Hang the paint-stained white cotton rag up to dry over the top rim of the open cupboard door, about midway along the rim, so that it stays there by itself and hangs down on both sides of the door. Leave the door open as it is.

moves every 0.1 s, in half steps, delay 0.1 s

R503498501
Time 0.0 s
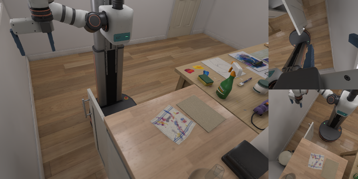C541 R423585395501600500413501450096e393557450

R503494501e499498498
R503480501e499484498
R503462501e501462502
R503452501e503444505
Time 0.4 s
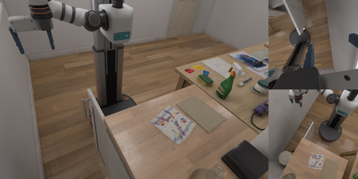C541 R423582395501600500413501450096e393555451

R503450501e504442507
R503458501e500458500
R503470501e494490487
R503486498e493508485
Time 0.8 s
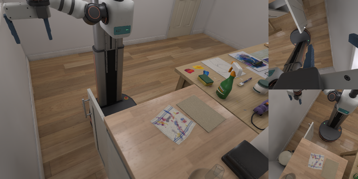C541 R423572395500600500413501451096e394543452

Re497506492
R503500501
hold
hold
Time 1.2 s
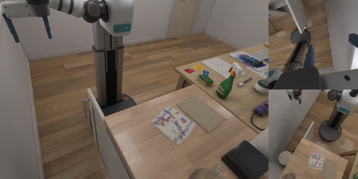C541 R423571395501600500413501450096e393544450

R512508490498500497500
R525522472492498491494
R537536454489498486500e500538474
R550544441487498480490
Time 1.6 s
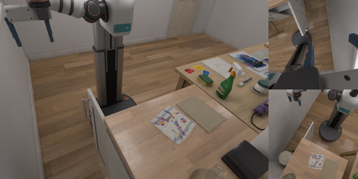C541 R426574391505600496414503449094e393547448

R557548437485496477500e505552468
R560548435481496474495e507560467
R564552433479498475500e509556473
R564554437480498477494e516582466
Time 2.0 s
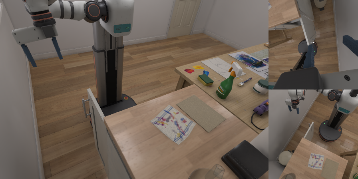C541 R438586377523596485416512446081e394556442

R571552444481496479500e527610461
R576552448481496479494e543612463
R581550452482498480500e555610467
R584550457485500481494
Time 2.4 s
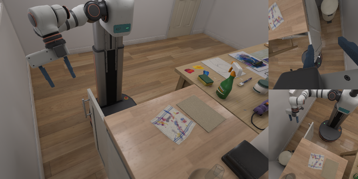C541 R453598365539588474421518442069e401577434

R586548461486502483500
R585546462487502484493
R588542462489502486500
R590540466490504488493
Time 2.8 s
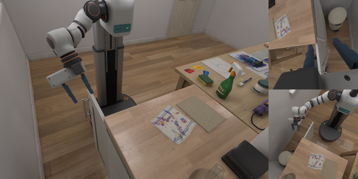C541 R471608356550580466423522440056e419599428

R594538472493504493500
R596534478496504498494
R598532486497504502500
R600530492499504506494
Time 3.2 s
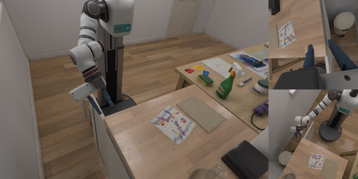C541 R492617349552576462423524441043e445609427

R599528498501504509500
R600528504500504512495
R599526510499502513500
R598526515498502516500
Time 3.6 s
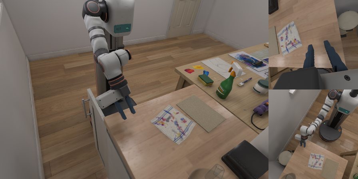C541 R514623348546580462420519443032e470607429

R597526521498502516500
R596526526495502515500
R589524531494500516500
R580520532493498514500
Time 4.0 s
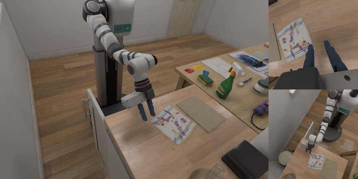C541 R535630352536584460418508443032e487600434

R562514526494498509500
R541508519496500505500
R518504510497500502500
hold
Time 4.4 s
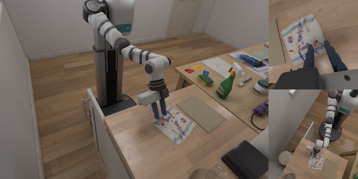C541 R547633357531585457418500442032e495593437

R499500503500500500500
hold
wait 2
R499498503
R501508502
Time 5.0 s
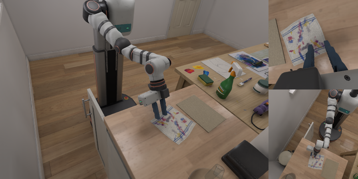C541 R547633357531585457418500442032e495593438

R503524501
R502534499
R502534499
R503528501
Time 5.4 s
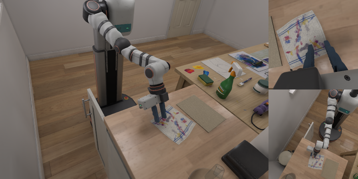C541 R547639356531585457418500442032e495593437

R501522502
R499514503
hold
hold
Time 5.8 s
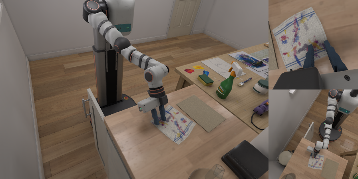C541 R548642356531584456419500442032e495593437

R499510503503500501468
hold
hold
hold
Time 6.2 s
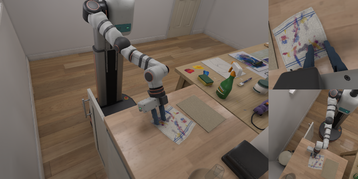C541 R548642356531584456419500442032e495592436

hold
hold
R500506504
R499490503
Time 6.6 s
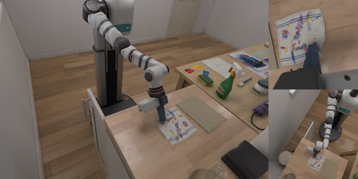C541 R548642356531584456418500442000e495592436

R499468503502500499500
R498436504502500496500
R491414508502500496500
R486404511502498496500
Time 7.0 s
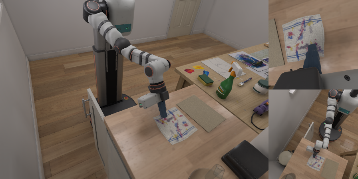C541 R547632356532585458418502442000e495593437

R482404512504498495500
R474404512506498494500
R469404515506498494500
R470410517506498494500
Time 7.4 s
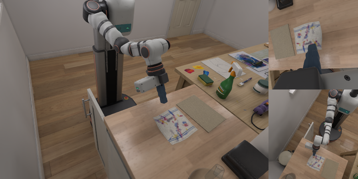C541 R542611358536584460419507441000e494592436

R472418516504498495500
R477438512502498496500
R487460509503498498500
R494480506
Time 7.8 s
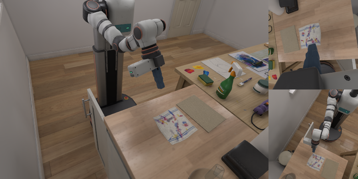C541 R537596361540584463420512441000e493589433

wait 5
R500498504
hold
hold
R502498503
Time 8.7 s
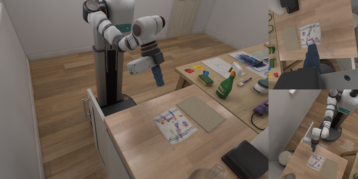C541 R536594362540584464421512440000e493588432

hold
R502500503500500500510
R508514505498500501508
R517534504497498502517
R530554502496494505500
R537572502494492506523
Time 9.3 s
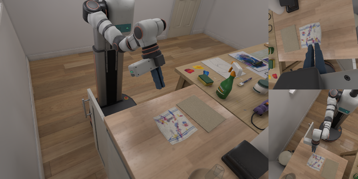C541 R538598362540584463421511440006e494589434

R542580502493492507500
R544584502493492507513
R540582503493494507500
R535580503494494506500
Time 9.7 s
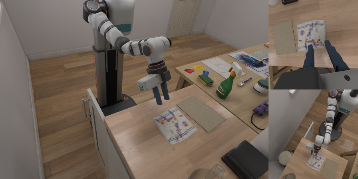C541 R547616361537585462425504435042e496592437

R524572501496496505500
R513564501
R505558504499500498500
R499552503
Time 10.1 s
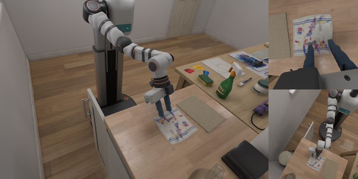C541 R553632361535585462427500432042e497592439

R498538501
R499526503
R499520503
R499516503
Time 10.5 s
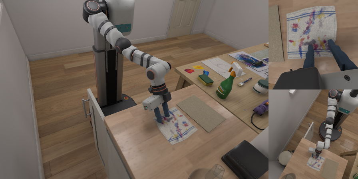C541 R553641361536585462427500432042e496594439

R499516503
hold
hold
R499516503504500502484
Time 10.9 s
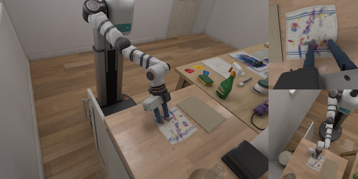C541 R553642361537584460426500432042e496594439

hold
hold
hold
hold
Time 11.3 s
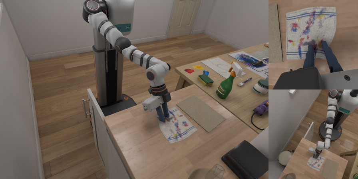C541 R553642361536584460426500432026e496594438

hold
R499516503501500502474
hold
hold
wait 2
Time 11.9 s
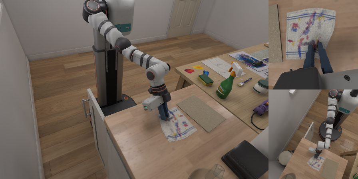C541 R553642361536584460426499432003e496594439

hold
R499506503506500501500
R498492501
R498464501504500500500
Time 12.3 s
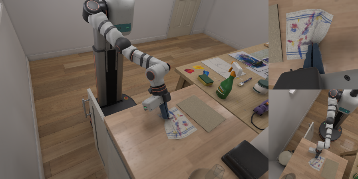C541 R553642361536584461426500432002e496594439

R495432503505500497500
R489416509507500496500
R482410509507500496500
R476410511506502494500
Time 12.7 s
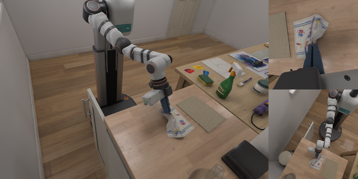C541 R552630362538585464426504432002e496593438

R472412511506502494500
R468416513506502494500
R468424513506502494500
R473438513505502497500
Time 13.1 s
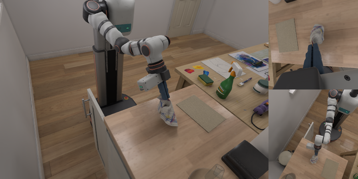C541 R545611364542585467426510434002e495592437

R482456509
R490474507502500499500
hold
R499498503
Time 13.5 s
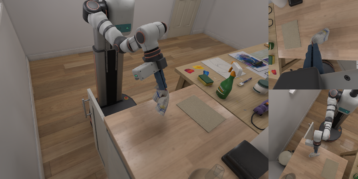C541 R541601365543585468425513435002e494590435

hold
hold
hold
hold
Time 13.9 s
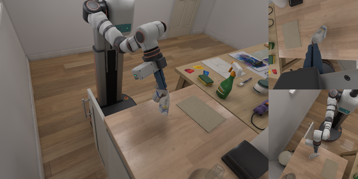C541 R541600365543585468425514435002e494590435

hold
hold
hold
hold
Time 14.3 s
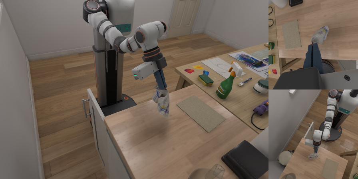C541 R541601365543585468425514435002e494590435

hold
hold
hold
hold
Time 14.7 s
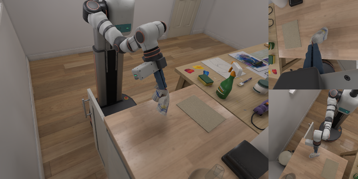C541 R541601365543585468425514435002e494590435

hold
hold
hold
hold
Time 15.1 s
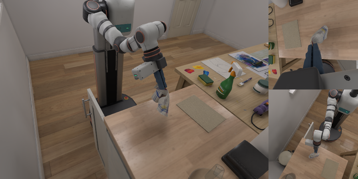C541 R541601365543585468425514435002e494590435

hold
hold
hold
hold
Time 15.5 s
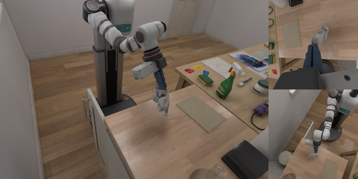C541 R541601365543585468425514435002e494590435

hold
hold
hold
hold
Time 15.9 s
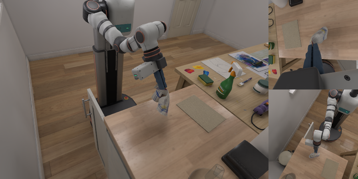C541 R541601365543585468425514435002e494590435

hold
hold
hold
hold
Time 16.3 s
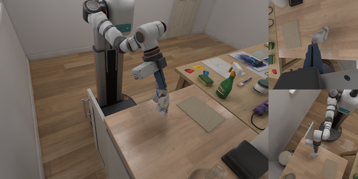C541 R541601365543585468425514435002e494590435

hold
hold
hold
hold
